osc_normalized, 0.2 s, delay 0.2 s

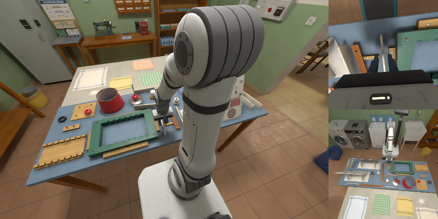R 376 9 75, 1 0 -100, 4 100 0, 26. Base. Camera -2 125 656, 63 -21 -75, -32 -95 0

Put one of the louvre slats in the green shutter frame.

[0.003, 0.000, -0.106, 0.000, 0.000, 0.000, 0.53, 0.000, 0.000, 0.000]
